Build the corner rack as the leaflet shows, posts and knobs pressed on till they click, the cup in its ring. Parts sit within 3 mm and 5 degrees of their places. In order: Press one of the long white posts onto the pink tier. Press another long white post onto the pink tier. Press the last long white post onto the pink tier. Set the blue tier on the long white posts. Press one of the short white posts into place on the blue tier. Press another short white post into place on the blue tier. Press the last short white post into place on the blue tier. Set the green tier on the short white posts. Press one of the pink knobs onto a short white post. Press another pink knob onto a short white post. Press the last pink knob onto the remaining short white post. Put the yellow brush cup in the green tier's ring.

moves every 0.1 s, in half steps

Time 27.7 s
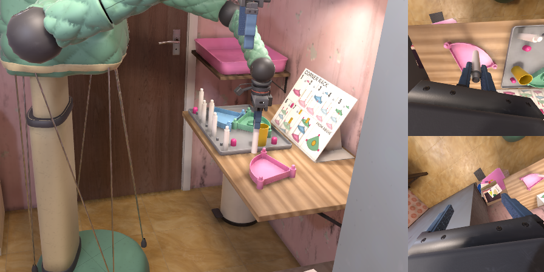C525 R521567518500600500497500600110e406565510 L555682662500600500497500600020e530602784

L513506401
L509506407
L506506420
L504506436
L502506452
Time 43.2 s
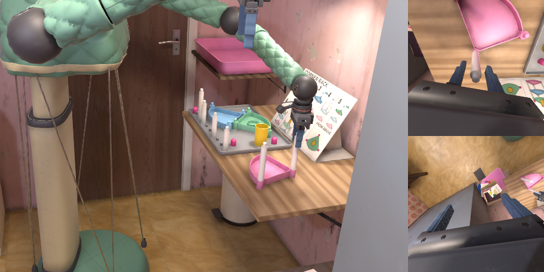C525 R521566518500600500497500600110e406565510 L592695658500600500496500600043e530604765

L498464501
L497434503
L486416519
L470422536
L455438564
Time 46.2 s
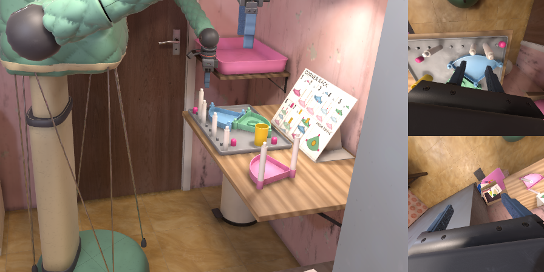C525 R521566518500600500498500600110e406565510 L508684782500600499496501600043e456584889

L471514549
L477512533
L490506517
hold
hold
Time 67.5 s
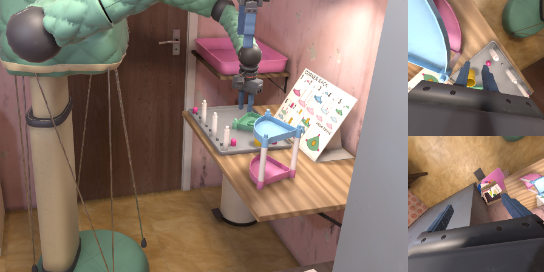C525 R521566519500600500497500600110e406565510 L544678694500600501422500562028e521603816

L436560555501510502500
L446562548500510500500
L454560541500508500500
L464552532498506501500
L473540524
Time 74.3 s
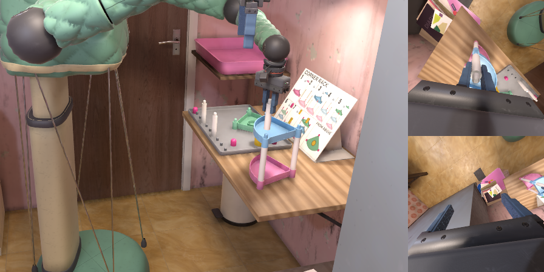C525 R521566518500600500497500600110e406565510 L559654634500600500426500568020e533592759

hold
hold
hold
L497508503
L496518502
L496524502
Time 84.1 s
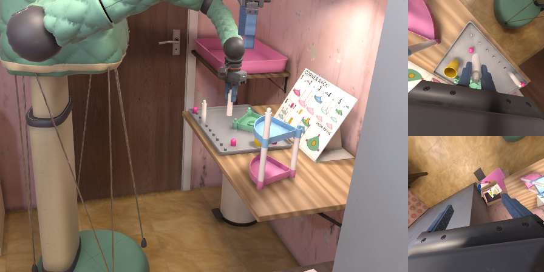C525 R521567518500600500497500600110e406565510 L534676717500600500427500568021e508601841

L557436424
L561440423
L565444421
L568448420
L568456424
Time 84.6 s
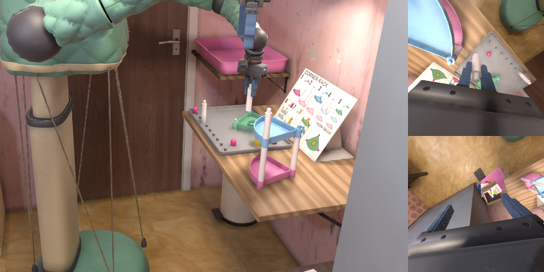C525 R521567518500600500497500600110e406565510 L551662697500600500427499568021e521595822

L572458423
L574464422
L574468424
L578472422
L580476421
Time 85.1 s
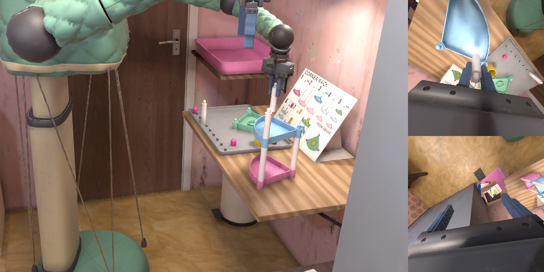C525 R521566518500600500497500600110e406565510 L572654676499600500427499568021e530591799

L580484426
L576488432
L566494440
L554498452
L539502469
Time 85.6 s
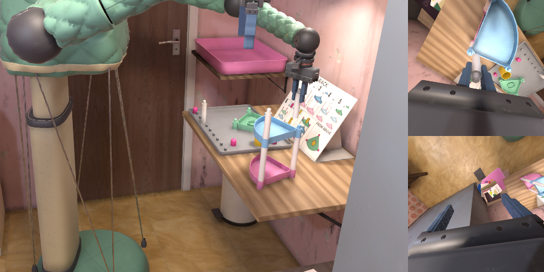C525 R521567518500600500497500600110e406565510 L589653660500600500427499568021e534588777

L526502480
L512502493
hold
L497498503
hold
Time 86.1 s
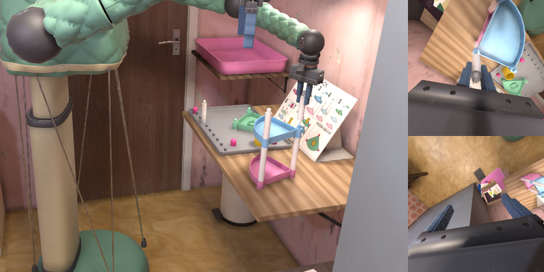C525 R521566518500600500497500600110e406565510 L592654658500600500427500568021e534588772

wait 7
L497496503
hold
hold
hold
L497506503
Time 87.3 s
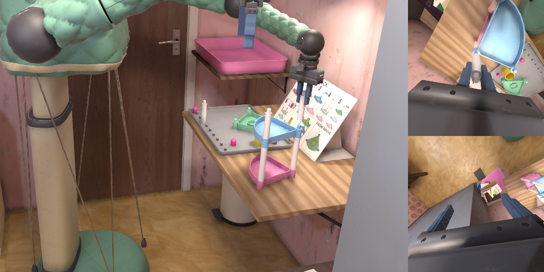C525 R521567518500600500497500600110e406565510 L592654658500600500427500568021e534588772

L499516503
L499522503
L498522501
L497520503
L497520503
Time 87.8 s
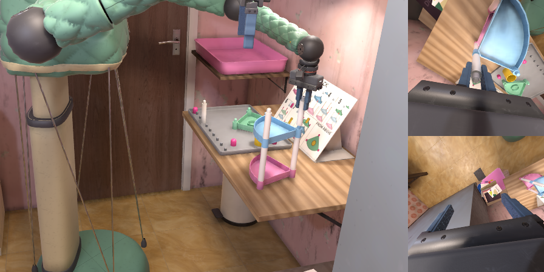C525 R521567518500600500497500600110e406565510 L592660658500600500427500568021e534591771

L497518503
L496520502
L496520502
L496524502
L497524503
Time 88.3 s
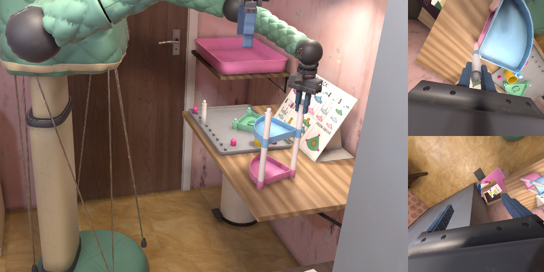C525 R520566518500600500497500600110e406565510 L592662658501600500427500568021e533593771

hold
hold
hold
hold
hold
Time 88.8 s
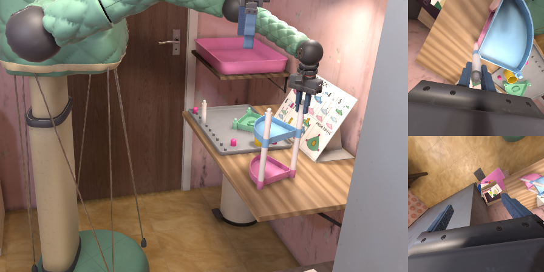C525 R521567518500600500497500600110e407565510 L592663658500600500427500568021e533593770

L497510503
L497500503500498500523
L496498502
L496496502500500500500
L494492502
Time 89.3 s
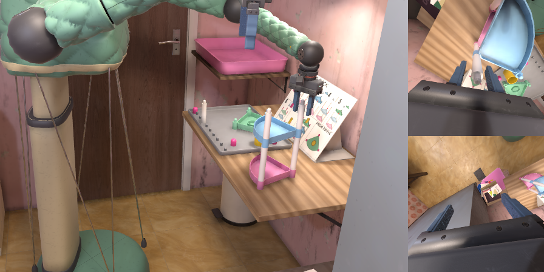C525 R522567518500600500497500600110e406565510 L593663658500600500427499568044e533593770

L493486505
L493462503
L495432504
L491416515
L483426533
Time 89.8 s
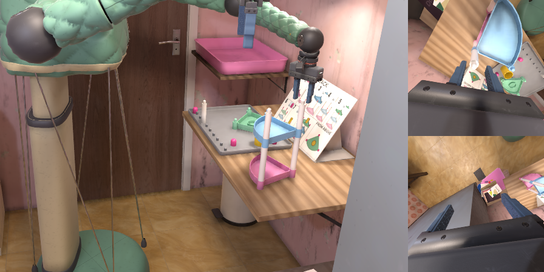C525 R521566518500600500497500600110e406565510 L591650660500600500427500568044e534587773

L464450560
L450478583
L441504598
L436520600
L434530597
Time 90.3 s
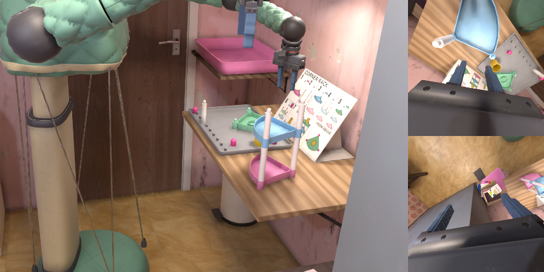C525 R521566519500600500497500600110e406565510 L578648681501600500427500568044e531585797

L435532594
L436534591
L436538591
L438538591
L435540594
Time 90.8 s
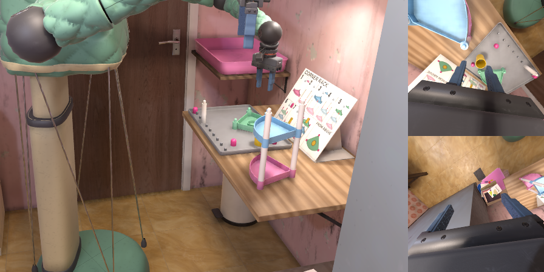C525 R521567518500600500497500600110e406565510 L562658704500600500427500568044e522590822

L436540591
L436540591
L434542592
L435540588
L435542588
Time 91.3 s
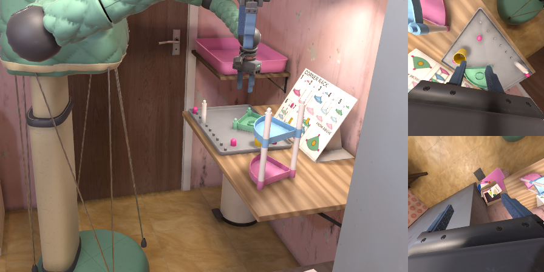C525 R521566518500600500497500600110e406565510 L545669727500600500427500568044e508594844

L435542590
L436542591
L437542589
L434544590
L435544588498500501500
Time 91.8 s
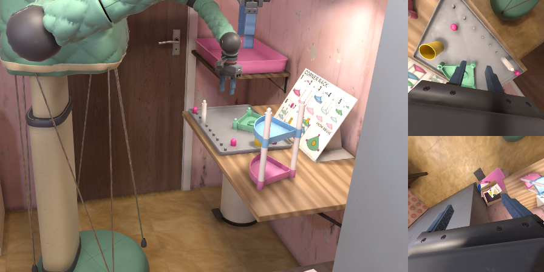C525 R521566518500600500497500600110e406565510 L529680749500600500427500568044e489597864

L436544587
L436544587e429496558
L438542584e434492549
L442540578
L450536566
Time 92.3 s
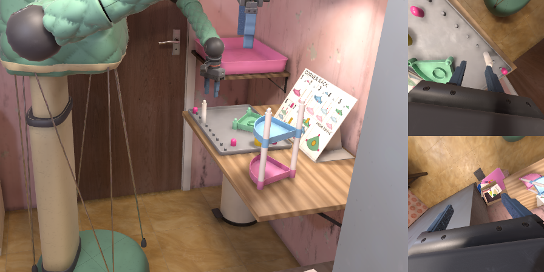C525 R521566518500600500497500600110e406565510 L513692770500600499427500568044e469596880

L458530554
L471524540
L479518528
L489510515
hold
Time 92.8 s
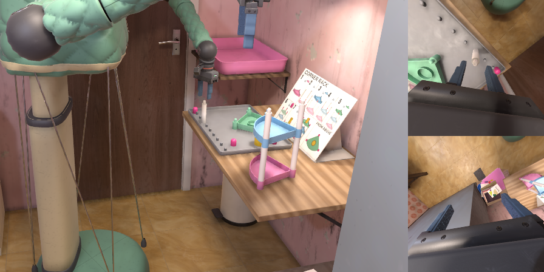C525 R521566518500600500497500600110e406565510 L508697778500600499427500568044e459595885

hold
hold
hold
hold
L498498501
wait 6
L499524503
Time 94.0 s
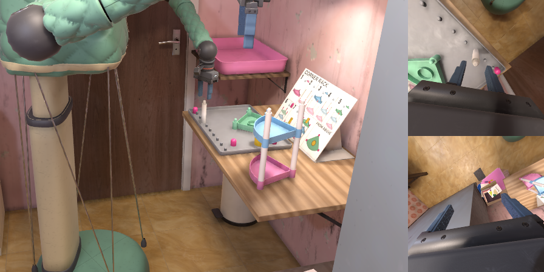C525 R521566518500600500497500600110e406565510 L508697777500600500427500568044e459596885

L499550503502500499500
L498564501
L498556501
L499544503e515518485
L497528503
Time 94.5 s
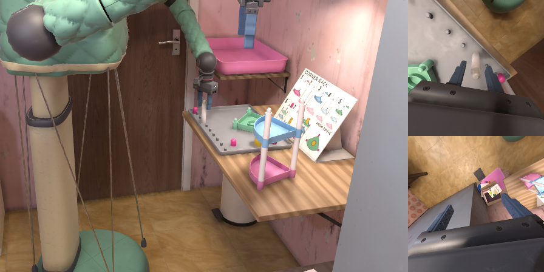C525 R521567518500600500497500600110e406565510 L508711777500600500427499568044e462602882

L499512503
hold
hold
L498496501500500500460
L498498501500500500460
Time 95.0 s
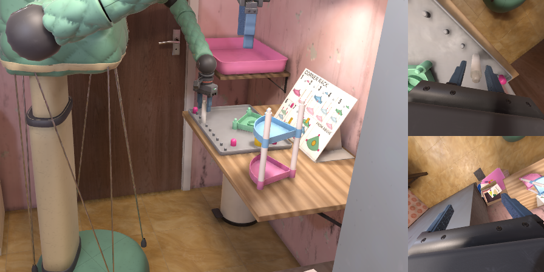C525 R521566518500600500497500600110e406565510 L508712777500600500427500568042e462602881

L498498501500500500460
L497498503500500500479
hold
hold
L498498501
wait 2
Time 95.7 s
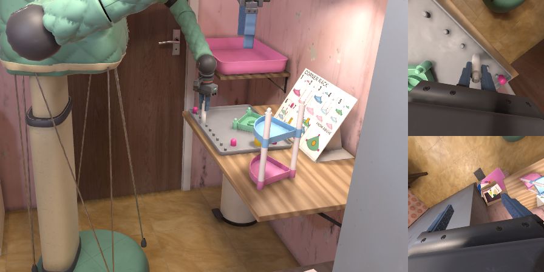C525 R521566518500600500497500600110e406565510 L508712777500600501427499568021e462602881

L498472501
L502444499
L513418484
L523408467
L536406446e557480474
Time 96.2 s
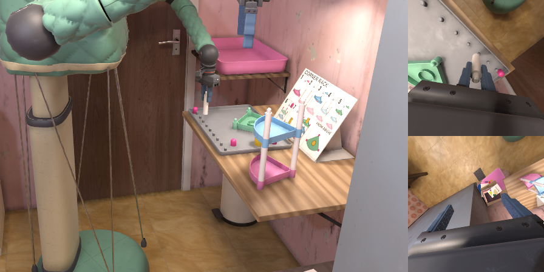C525 R521566518500600500498500600110e406565510 L511698774500600501427500568021e464598882

L548414433e575484460
L555424423e584492448
L557432418e586498441
L558438415e589498433
L554444417499500498500e584498431
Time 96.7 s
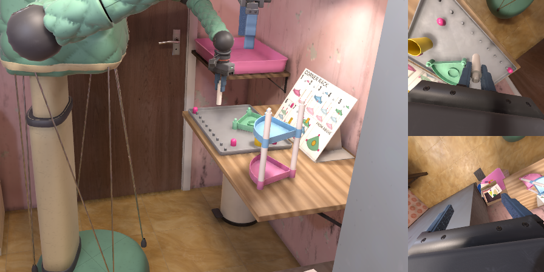C525 R521567518500600500497500600110e406565510 L525679754499600501427499568021e483595870

L556446416e582496427
L558446411e585496417
L562450409e583496414
L561456407e580494411
L563456407
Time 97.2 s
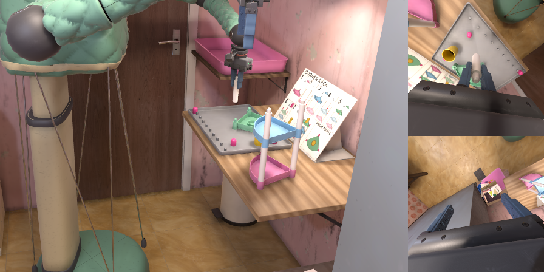C525 R521567518500600500497500600110e406565510 L541667731500600501427500568021e503593851

L561458407497500499500
L561462407
L560464410
L558466411
L555468414
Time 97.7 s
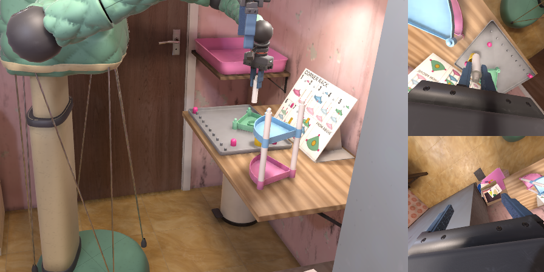C525 R521567518500600500497500600110e406565510 L557658707500600500427500568021e519591828

L549474425
L540482440
L529490455
L519494473
L509496485
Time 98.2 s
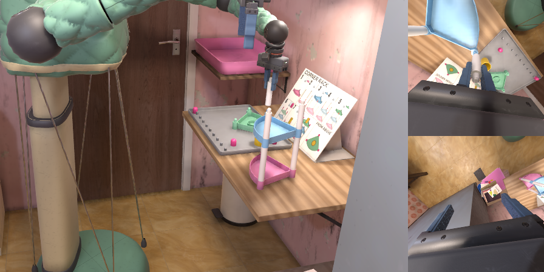C525 R521567518500600500497500600110e406565510 L568654692500600500427500568021e526590813

hold
hold
hold
hold
hold
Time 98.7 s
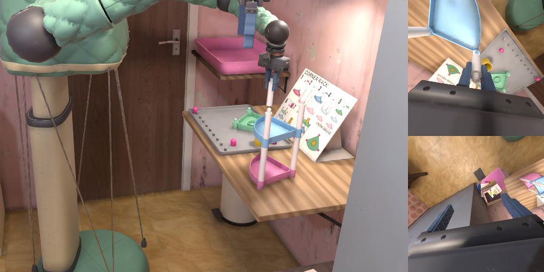C525 R521566518500600500497500600110e406565510 L568654691500600499427501568020e526590812

hold
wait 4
L497496503
hold
hold
hold
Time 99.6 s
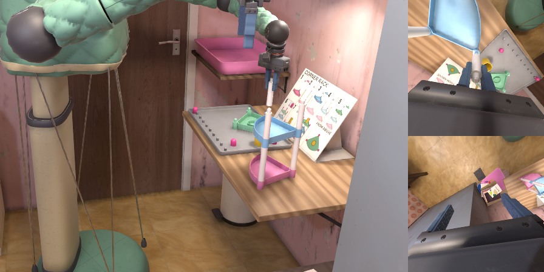C525 R521566518500600500497500600110e406565510 L568654692500600499427501568020e526590812

L497508503
L495518504
L495524504
L497520503
L497520503
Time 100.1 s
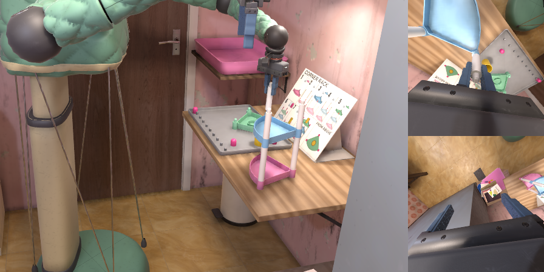C525 R521566518500600500497500600110e406565510 L568659692500600499427501568021e526592812

L499520503
L499522503
L498518501
L496518502
L496526502
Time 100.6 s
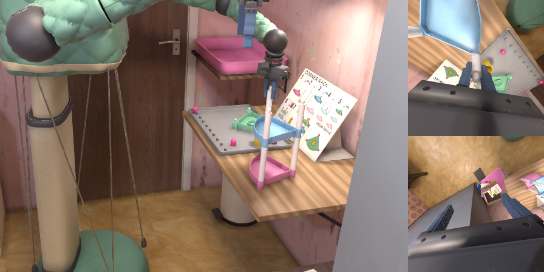C525 R520566518500600500497500600110e406565510 L568662692501600500427501568020e525594811

L497526503
hold
hold
hold
hold
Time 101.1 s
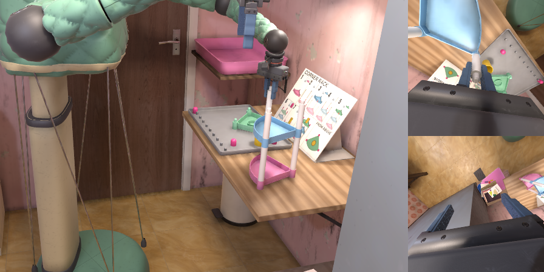C525 R521567518500600500497500600110e407565510 L568662692500600500427500568020e525594811

hold
hold
L497512503
L497500503500500500523
L496496502
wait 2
